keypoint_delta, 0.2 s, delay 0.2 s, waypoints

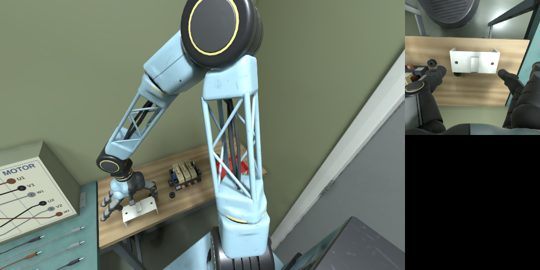R -273 684 365, 0 100 0, -91 0 -41, 119, tips 0 -72 176, 30 125 157, 0 70 178, -30 123 158. Camera 1648, 0 66 75, 100 0 0

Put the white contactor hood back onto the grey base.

R497506498503501502497500494t500499499i500499501m500501501r500502499
